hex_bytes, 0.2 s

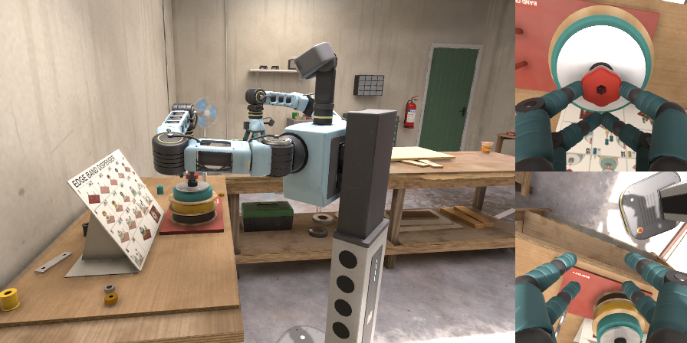R -7 250 1283, 0 100 0, 51 0 -86, 50, tips 19 -33 131, 19 33 131, -19 32 131, -19 -33 131. L -254 305 1080, 0 100 0, 26 0 -97, 31, tips 19 23 130, 19 -23 131, -19 -6 125, -19 6 125. Base. Camera 1322, 0 26 97, 100 -2 0

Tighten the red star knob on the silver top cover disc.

8008008008008008008E08008008008008008008008008008008008008008008008028007B7B0C80087A81B8007568278007A281C80085E81C800800800
